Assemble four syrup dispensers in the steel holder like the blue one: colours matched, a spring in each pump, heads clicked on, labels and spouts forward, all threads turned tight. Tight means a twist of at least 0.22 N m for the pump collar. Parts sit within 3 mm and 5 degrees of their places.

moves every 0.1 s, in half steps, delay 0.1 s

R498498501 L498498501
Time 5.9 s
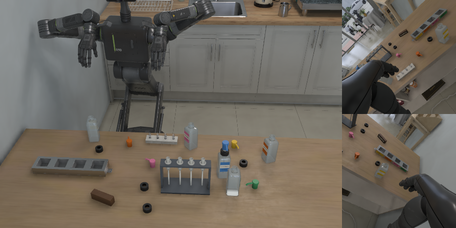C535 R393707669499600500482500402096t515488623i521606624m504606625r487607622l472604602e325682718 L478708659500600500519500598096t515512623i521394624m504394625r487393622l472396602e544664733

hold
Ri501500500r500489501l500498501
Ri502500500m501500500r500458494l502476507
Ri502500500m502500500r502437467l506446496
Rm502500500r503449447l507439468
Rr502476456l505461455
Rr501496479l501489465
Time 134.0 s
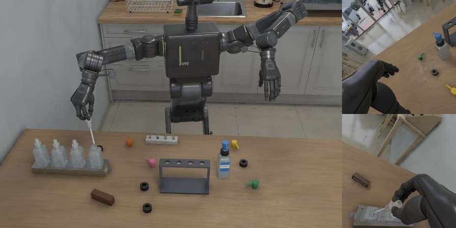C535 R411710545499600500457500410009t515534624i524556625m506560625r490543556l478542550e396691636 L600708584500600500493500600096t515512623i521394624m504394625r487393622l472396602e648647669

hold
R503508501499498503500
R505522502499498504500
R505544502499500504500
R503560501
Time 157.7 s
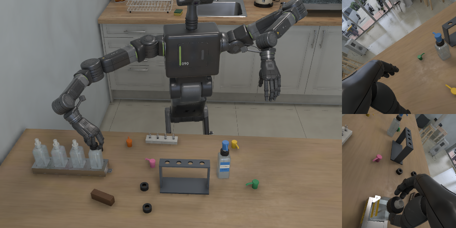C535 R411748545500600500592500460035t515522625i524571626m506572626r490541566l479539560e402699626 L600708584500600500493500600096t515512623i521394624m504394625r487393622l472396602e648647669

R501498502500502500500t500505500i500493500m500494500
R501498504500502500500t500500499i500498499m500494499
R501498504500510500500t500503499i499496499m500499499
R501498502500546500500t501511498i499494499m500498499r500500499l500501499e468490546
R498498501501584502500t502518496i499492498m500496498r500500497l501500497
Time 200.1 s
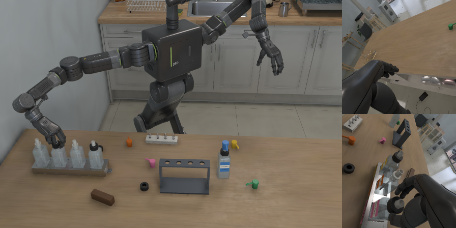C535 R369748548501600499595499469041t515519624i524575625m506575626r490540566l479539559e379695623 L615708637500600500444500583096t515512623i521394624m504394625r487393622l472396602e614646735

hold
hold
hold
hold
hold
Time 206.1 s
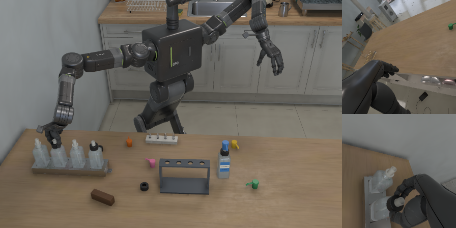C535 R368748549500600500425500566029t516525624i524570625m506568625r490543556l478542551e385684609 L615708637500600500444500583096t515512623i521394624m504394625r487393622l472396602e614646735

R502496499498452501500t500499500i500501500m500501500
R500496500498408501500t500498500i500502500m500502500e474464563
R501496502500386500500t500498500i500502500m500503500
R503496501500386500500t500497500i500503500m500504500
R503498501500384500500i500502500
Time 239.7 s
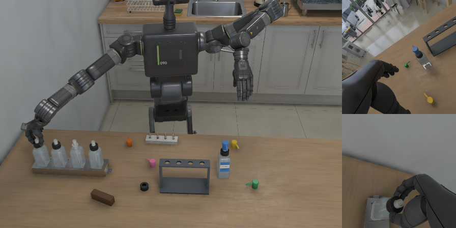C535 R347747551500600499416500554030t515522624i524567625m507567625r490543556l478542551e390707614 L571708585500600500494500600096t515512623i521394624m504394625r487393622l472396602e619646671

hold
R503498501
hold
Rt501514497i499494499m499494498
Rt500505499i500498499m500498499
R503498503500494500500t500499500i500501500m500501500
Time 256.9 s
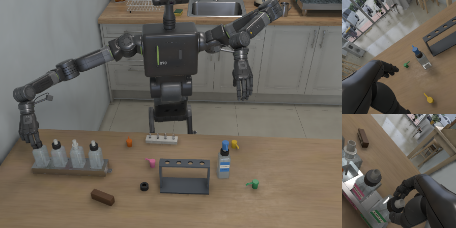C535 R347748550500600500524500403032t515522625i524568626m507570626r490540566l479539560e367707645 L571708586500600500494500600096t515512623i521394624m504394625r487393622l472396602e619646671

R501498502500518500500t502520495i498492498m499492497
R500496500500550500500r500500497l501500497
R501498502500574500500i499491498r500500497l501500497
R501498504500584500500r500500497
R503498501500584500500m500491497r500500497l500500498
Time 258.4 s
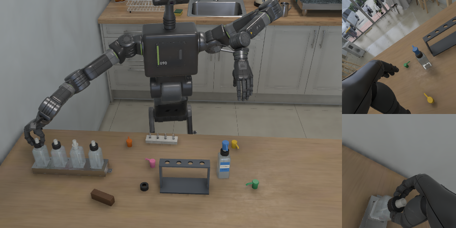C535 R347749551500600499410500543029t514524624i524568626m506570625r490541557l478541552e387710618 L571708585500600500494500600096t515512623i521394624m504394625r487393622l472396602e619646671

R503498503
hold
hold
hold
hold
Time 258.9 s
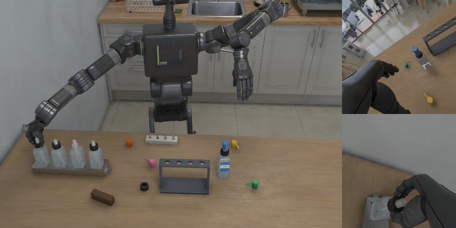C535 R347748551500600500414500551029t514524624i524568626m506570625r490542556l478542551e390708614 L571708585500600500494500600096t515512623i521394624m504394625r487393622l472396602e619646671

Rt503515496i499492498m500493498r500501500
R503498501500494500500t501506499i499497499m500497499
R501498502500464500500t500499500i500501500m500501500r500499500
R499498503500434500500i500501500r500499500e437526572
R497498503499416498500t499499500i500501500m500502500
R499498503499400498500t499498500i500502500m500502500
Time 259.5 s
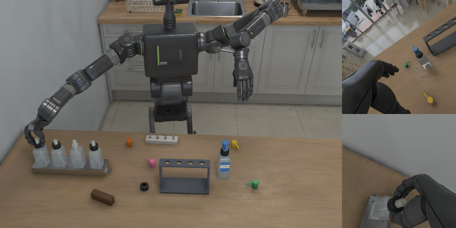C535 R347749551500600500404500529032t515523625i524570626m506571625r490542556l478542551e383711622 L571708585500600500494500600096t515512623i521394624m504394625r487393622l472396602e619646671

R501498502499388498500t499496500i500505500m500505500
R502496499497380499500t500496500m500503500r500499504l500500503e434476600
R502494499497382499500t500498500l501498505
R502494499497390499500r500499507l501497504
R501494497497402499500i499500500l501498504e479472542
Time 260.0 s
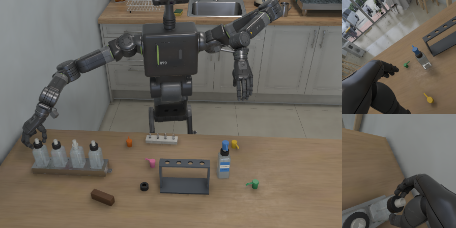C535 R347749551500600501425501434041t514519625i524575626m506575625r490541559l478541554e366708646 L571708586500600500494500600096t515512623i521394624m504394625r487393622l472396602e619646671

R501496497497408499500t501500500r500500504l500500503
R501494497497412499500r500500502l500500503
R501496497497416499500r500500502
R501496497497438499500
R502498499498470501500
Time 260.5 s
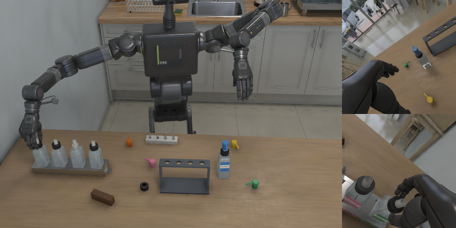C535 R347749551500600500505500400041t515519625i523575626m506575625r490540565l479539559e365706648 L571708586500600500494500600096t515512623i521394624m504394625r487393622l472396602e619646671

hold
R503496501500500500500
hold
R503498501t500501500i500499500
Rt500506500i500494500m500495500
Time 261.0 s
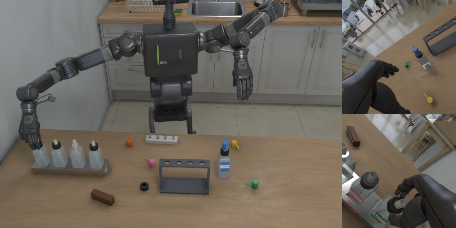C535 R347748550500600500512500401041t515519625i523575626m506575625r490540566l479539559e365707648 L571708586500600500494500600096t515512623i521394624m504394625r487393622l472396602e619646671

R501498502
R501496502500502500500t500505500i500494500m500495500
Rt500500499i500494500m500495500
R502498499501502502500t500502499i500498499m500499499
Rt501519495i499492497m500493497r500500499l500500499
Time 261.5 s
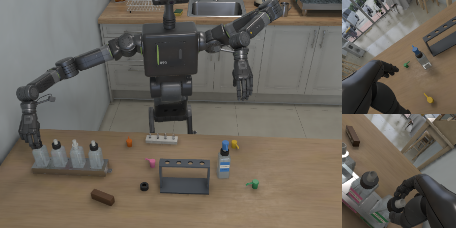C535 R347749551500600500511500401032t515521625i524568626m506569626r490540566l479539559e365707648 L571708586500600500494500600096t515512623i521394624m504394625r487393622l472396602e619646671

R503498501500502500500t503535489i498487496m499487495r500500497l500500497
R503496501t504541483i498481494m499482493l501500497
R503496501500512500500t504538484r500500497
R503496501500526500500t504538484i497479493m500480492r500500497l501501498
R501496502500538500500t504537484l500501498
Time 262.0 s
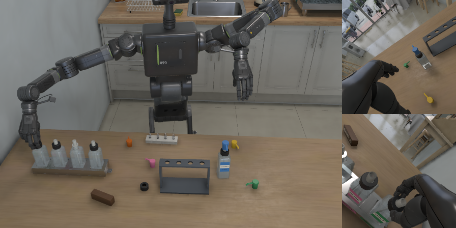C535 R347749550500600500504500400027t515526624i525568625m506570625r490540562l479539556e364706649 L571708585500600500494500600096t515512623i521394624m504394625r487393622l472396602e619646671

R501496502500544500500i497479493r500500497l500500498
R501498502500548500500r500500497l500500498
R503498501500548500500
R502496499501548502500t506538483r500501498l500501498
R502496499501548502500
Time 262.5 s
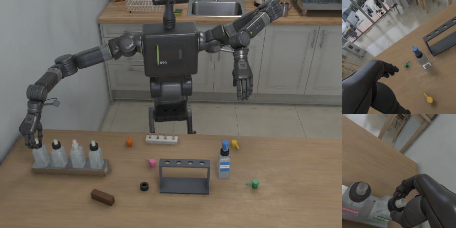C535 R347749551500600500468500405027t514526624i525567625m506570625r490540558l479540553e363705652 L571708586500600500494500600096t515512623i521394624m504394625r487393622l472396602e619646671

R503496501500548500500
R503498501500548500500t506534486i496482494m499482493r499501499l500501499
R503498501500548500500t506527491i497486496m499485495
R503498501500548500500
R503498501500546500500r500501499
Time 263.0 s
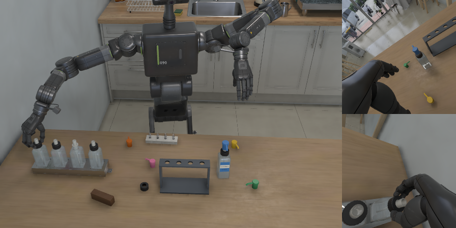C535 R347749551500600500431500428028t514526624i525567625m506570625r490541557l478542551e365707648 L571708586500600500494500600096t515512623i521394624m504394625r487393622l472396602e619646671

R501498502500546500500t506531488i497483494m500484493e515506465
R501496502500548500500t507535486i496481494m500482493r500502499
R501496502500548500500t509538483i496480493m499480491
R503496503502540499500
R501498504503528501500t513538483
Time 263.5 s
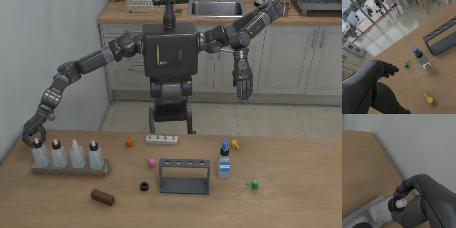C535 R347749551500600499407500463027t510526624i524566625m507570625r490543556l478542551e370710640 L571708585500600500494500600096t515512623i521394624m504394625r487393622l472396602e619646671

R501496502500496500500m499479491
hold
Rt515538483
hold
hold
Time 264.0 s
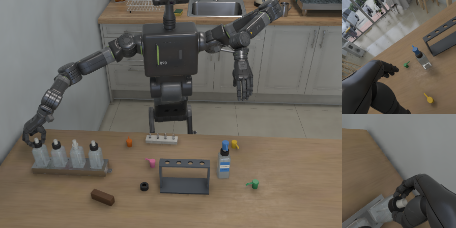C535 R347749551500600500406500467027t511526624i524566625m505570625r490543556l478542551e370710638 L571708586500600500494500600096t515512623i521394624m504394625r487393622l472396602e619646671

R503498501500512500500
R503498503500522500500t515539483
R501498504500518500500
hold
hold
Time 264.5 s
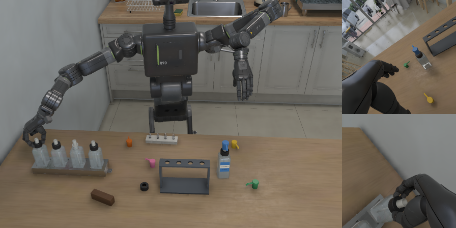C535 R347749551500600499403500476027t510526624i525566625m505570625r490543556l478542551e372711636 L571708585500600500494500600096t515512623i521394624m504394625r487393622l472396602e619646671

Rt513530489i497485495m500484494
Rt505511498i499495499m500494499
Rt500499500i500501500m500501500
Rt500499500i500501500
R503498501t501499500i499502500m500502500
Rt501499500i499502500m500502500
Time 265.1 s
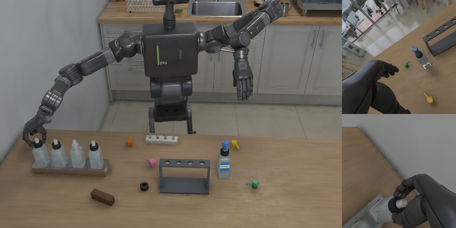C535 R347749551500600500403500476031t509523624i525568625m505572625r490543556l478542551e372711636 L571708585500600500494500600096t515512623i521394624m504394625r487393622l472396602e619646671

Rt502494500i499506500m500506500r500499501l500499501
Rt504488500i499512500m500511500r500499502
Rt504488500i499514500m501511500r500498506l501498505
Rt503493500i500508500m501506500r500499504l500499503
Rm501501500r500499506l501499505
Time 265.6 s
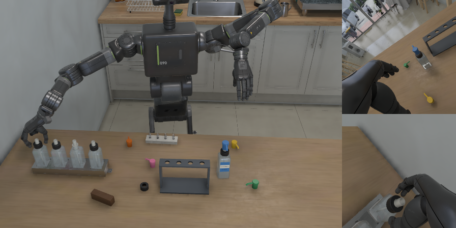C535 R347749551500600500403500477057t514511624i524583625m506584625r490541561l478540555e372711636 L571708585500600500494500600096t515512623i521394624m504394625r487393622l472396602e619646671

Rt501500500m500499500r500499505l500499504
R501496502l501499504
R501494502
R501490502r500500501
R503472501
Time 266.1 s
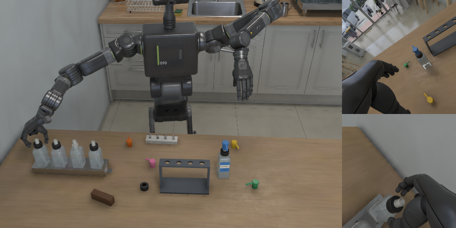C535 R347748551500600500403500477056t515511624i524583625m506583625r490540566l479539559e372710636 L571708585500600500494500600096t515512623i521394624m504394625r487393622l472396602e619646671

R504454501
R518442496500496500500
R537444491500490500500
R562462484500482500500
R582482479500476500500
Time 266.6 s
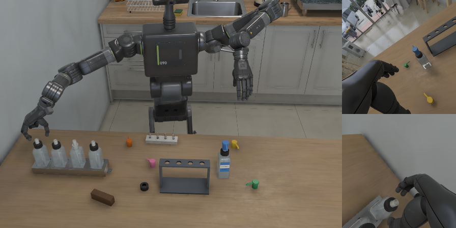C535 R352736549500600499404500472056t515511624i524583625m506583625r490540566l479539559e372708634 L571708585500600500494500600096t515512623i521394624m504394625r487393622l472396602e619646671

R601494474500468500500
R616500468500464500500e519510476
R620502467500464500500e523508470
R623500468500464500500e528510466
R621498469500464500500e533508462
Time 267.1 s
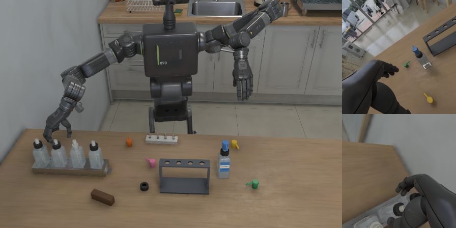C535 R381736541500600499417500444056t515511624i524583625m506583625r490540566l479539559e377710629 L571708585500600500494500600096t515512623i521394624m504394625r487393622l472396602e619646671

R620500467500464500500
R618502468500464500500
R616508468500464500500
R611524470499466498500
R607542472499468498500
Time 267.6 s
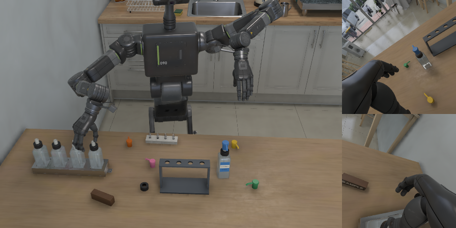C535 R412737532500600500440500420056t515511624i524583625m506583625r490540566l479539559e387713618 L571708585500600500494500600096t515512623i521394624m504394625r487393622l472396602e619646671

R603556473500470500500
R603562473500468500500
R601566474499468498500e548524478
R597566475499470498500
R599564475497470499500
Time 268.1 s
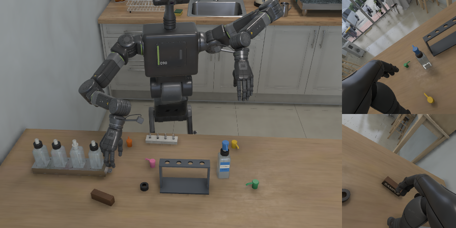C535 R440754525500600500465500406056t515511624i524583625m506583625r490540566l479539559e400720611 L571708585500600500494500600096t515512623i521394624m504394625r487393622l472396602e619646671

R599564475498470501500
R594560477500472500500
R580552480499476498500
R553544487497482499500
R528536494497490499500
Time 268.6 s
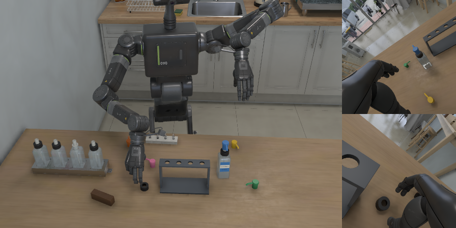C535 R465770518500600500489500401056t515511624i524583625m506583625r490540566l479539559e417725606 L571708585500600500494500600096t515512623i521394624m504394625r487393622l472396602e619646671

R508520499
hold
R496498501
hold
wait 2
R496498501
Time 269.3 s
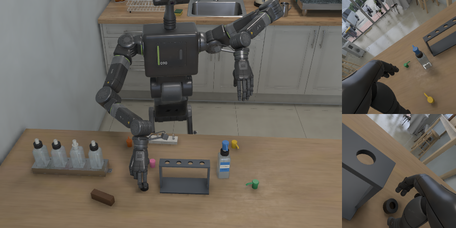C535 R467774517500600500492500400056t515511624i524582625m506583625r490540566l479539559e420727606 L571708585500600500494500600096t515512623i521394624m504394625r487393622l472396602e619646671

R494498502
hold
hold
hold
R497508497t500505500i500495500m500495500
R496518495
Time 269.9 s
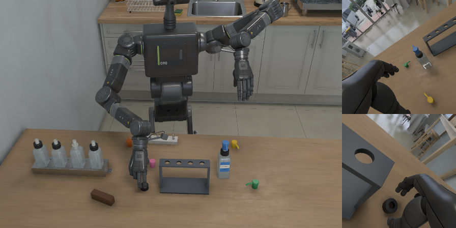C535 R466774517500600500492500400056t515511624i524583625m506583625r490540566l479539559e420728606 L571708585500600500494500600096t515512623i521394624m504394625r487393622l472396602e619646671

R497526497t500505500i500495500m500495500
R498528501t500504500i500495500m500495500
R499524503t500504500i500495500m500495500e506502498
R499518503t500504500i500495500m500495500
Rt500504500i500495500m500495500
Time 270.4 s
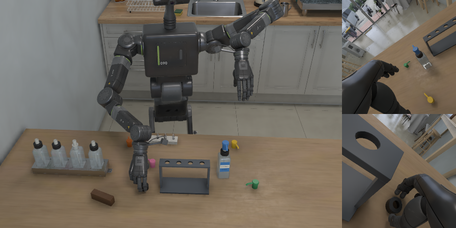C535 R466781516500600500492500400042t515518624i524575625m506575625r490540566l479539559e422729606 L571708585500600500494500600096t515512623i521394624m504394625r487393622l472396602e619646671

R499502503t500503500i500495500m500495500
Rt500504500i500495500m500495500
Rt500504500i500495500m500495500
Rt500499500i500499500m500499500
Rt501506499i499497499m500497499r500500499
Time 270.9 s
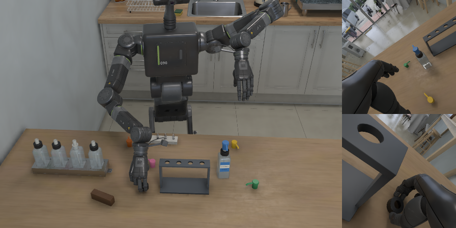C535 R466782516500600500492500400031t515521625i524568626m506568626r490540566l479539559e422729606 L571708585500600500494500600096t515512623i521394624m504394625r487393622l472396602e619646671

Rt501514497i499495498m500495497r500500497l500500498
Rt502519496i499492498m500492497l501500497
Rt501517496r500500497
Rt501517496i499491498m500492497r500500497l501501497
Rm500491497r500500497
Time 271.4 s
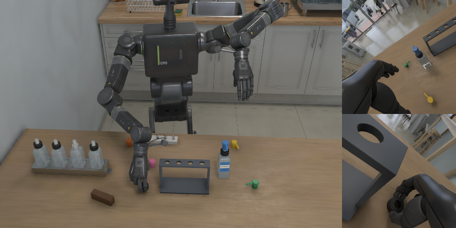C535 R466782516500600500492500400029t515523624i524567625m506568625r490540562l479539557e422729606 L571708585500600500494500600096t515512623i521394624m504394625r487393622l472396602e619646671

Rr500500497l500500498
Rr500500497l500500498
R496494501
R492476503
R486456507501500502500r500501498l500501498
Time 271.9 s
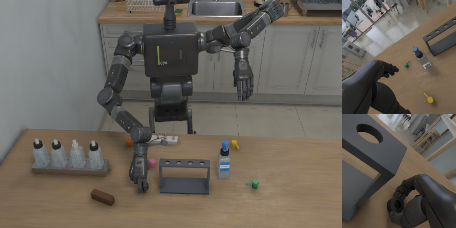C535 R466781516500600500492500400029t515523624i524567625m506567625r490540558l479539553e422729606 L571708585500600500494500600096t515512623i521394624m504394625r487393622l472396602e619646671

R466440517
R443432525501500504500
R425426529500500506500r499501499l500501499
R419418534500500506500
R415416535502500506500
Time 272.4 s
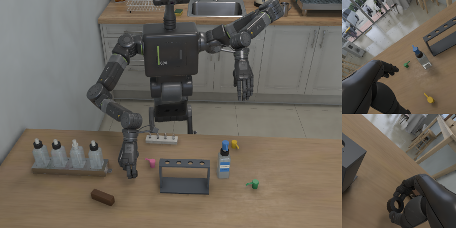C535 R453764522496600500492499400029t515523624i524567625m506567625r490541556l478541551e410725609 L571708585500600500494500600096t515512623i521394624m504394625r487393622l472396602e619646671

R415418535502500506500r500502499l500501500e430462523
R415418535500500506500e431458527
R417420536500500506500
R416426537502500506500
R409432537502500506500
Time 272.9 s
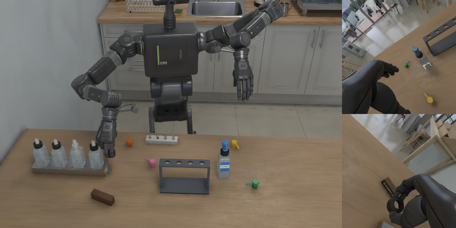C535 R430743531491600500491499400029t515523624i524567625m506567625r490543556l478542551e391715616 L571708585500600500494500600096t515512623i521394624m504394625r487393622l472396602e619646671

R404448541502500506500
R399464543501500508500
R395470545501500508500
R399476543501500508500
R416486537
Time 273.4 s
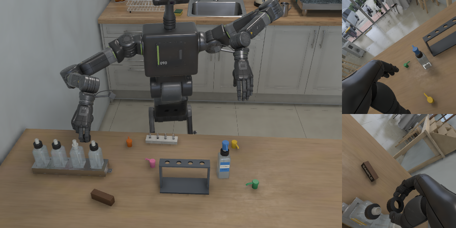C535 R403732542485599501492499400029t515523624i524567625m506567625r490543556l478542551e376708629 L571708585500600500494500600096t515512623i521394624m504394625r487393622l472396602e619646671

R436498528501500504500
R459516517501500504500
R477526508
R491520503
hold
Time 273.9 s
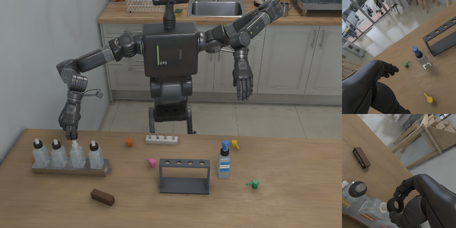C535 R390735547482598501492500400029t515523624i524567625m506567625r490543556l478542551e369706640 L571708586500600500494500600096t515512623i521394624m504394625r487393622l472396602e619646671

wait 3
R503498501
R504498501
hold
R503498501
hold
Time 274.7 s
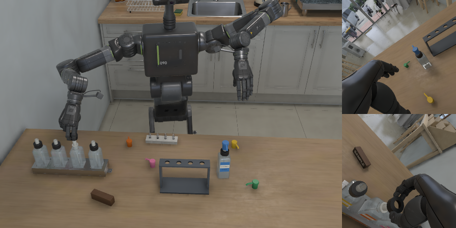C535 R391735547482598501492500400029t515523624i524567625m506567625r490543556l478542551e369706640 L571708585500600500494500600096t515512623i521394624m504394625r487393622l472396602e619646671

hold
R499514503
R498528501e496502508
R498530501502500499500e498500505
R498524501
R501518502
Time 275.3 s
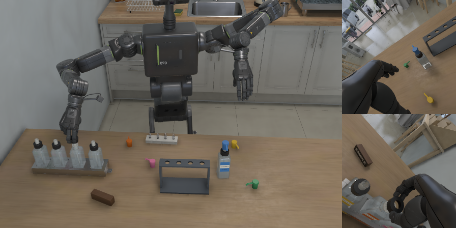C535 R390740547482598502492500400029t515523624i524567625m506567625r490543556l478542551e368706641 L571708586500600500494500600096t515512623i521394624m504394625r487393622l472396602e619646671

R501510502
R498502501
R494500500499500496500m500492498
R494502502498492482500
R495502504499480468500
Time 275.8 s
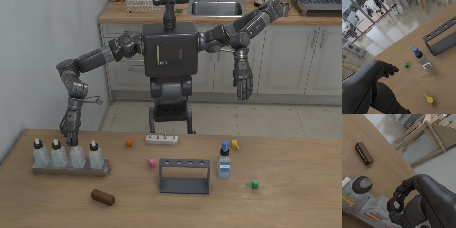C535 R390743547483599502492500400029t515523624i524567625m506567625r490543556l478542551e368707642 L571708585500600500494500600096t515512623i521394624m504394625r487393622l472396602e619646671

R498502501501460472500
R502502499500442483500
R504504501500430494500
R504504501499422498500
R504504501500416500500
